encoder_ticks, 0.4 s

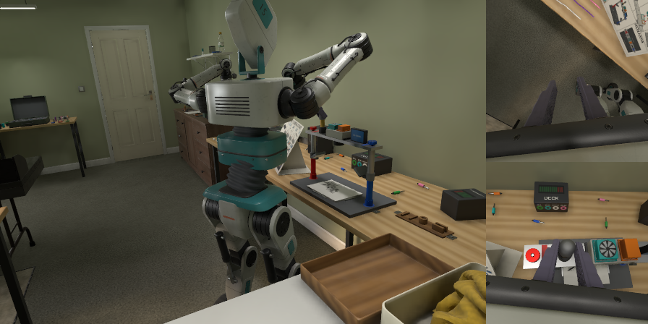R joints 128 23 -102 126 -85 100 -46, 398 -148 336, 47 -37 -80, -62 -78 0, 29. L joints 103 77 -75 108 -78 115 -128, 369 400 336, 0 0 -100, 29 -96 0, 39. Torso joints 381. Base. Camera -952 -764 576, 74 61 -29, 62 -78 -7
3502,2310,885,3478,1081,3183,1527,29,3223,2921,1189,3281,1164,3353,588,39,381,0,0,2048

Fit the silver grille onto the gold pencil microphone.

3501,2316,888,3475,1086,3180,1520,50,3223,2920,1190,3280,1165,3354,588,39,381,0,0,2048
